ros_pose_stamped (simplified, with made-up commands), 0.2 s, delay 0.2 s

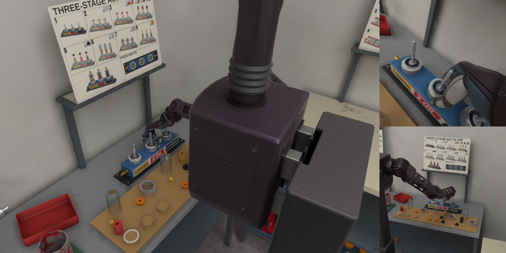R 543 -335 77, -4 31 -95, 99 17 1, 30, tips 13 10 105, 13 67 105, 5 36 59, -8 35 52, -18 34 47. Base. Camera -91 410 852, 42 -70 -58, -85 -53 2
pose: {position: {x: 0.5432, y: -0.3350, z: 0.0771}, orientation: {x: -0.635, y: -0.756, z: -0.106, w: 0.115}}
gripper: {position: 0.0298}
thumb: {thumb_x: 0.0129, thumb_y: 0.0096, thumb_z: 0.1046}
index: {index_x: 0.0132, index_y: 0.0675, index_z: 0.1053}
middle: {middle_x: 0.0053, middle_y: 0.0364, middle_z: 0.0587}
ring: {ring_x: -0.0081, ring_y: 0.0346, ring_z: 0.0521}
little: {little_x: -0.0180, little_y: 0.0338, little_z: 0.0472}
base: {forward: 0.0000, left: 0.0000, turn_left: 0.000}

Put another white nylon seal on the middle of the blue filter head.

pose: {position: {x: 0.5438, y: -0.3346, z: 0.0751}, orientation: {x: -0.635, y: -0.757, z: -0.106, w: 0.114}}
gripper: {position: 0.0314}
thumb: {thumb_x: 0.0128, thumb_y: 0.0074, thumb_z: 0.1046}
index: {index_x: 0.0131, index_y: 0.0695, index_z: 0.1054}
middle: {middle_x: 0.0053, middle_y: 0.0364, middle_z: 0.0586}
ring: {ring_x: -0.0082, ring_y: 0.0347, ring_z: 0.0520}
little: {little_x: -0.0178, little_y: 0.0339, little_z: 0.0472}
base: {forward: 0.0001, left: 0.0000, turn_left: 0.000}
